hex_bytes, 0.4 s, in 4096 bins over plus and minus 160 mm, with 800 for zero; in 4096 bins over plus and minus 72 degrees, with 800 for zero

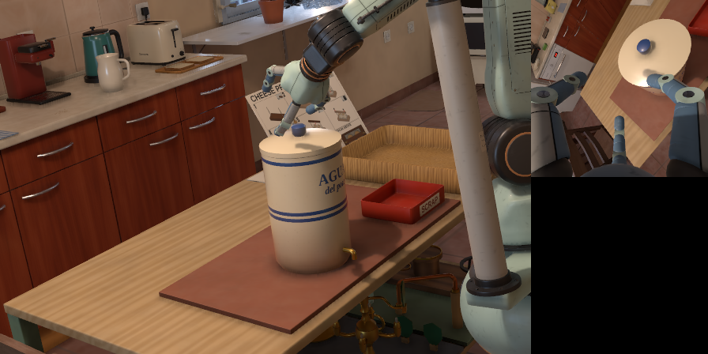R -10 412 1603, -39 63 67, 55 74 -38, 92, tips 0 -59 147, 45 26 147, -45 26 147. Base. Camera 814, -4 32 95, 99 13 0

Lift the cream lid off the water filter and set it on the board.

8C97C988572A859C2690E8008897FF75F79F8008A179F800800800800
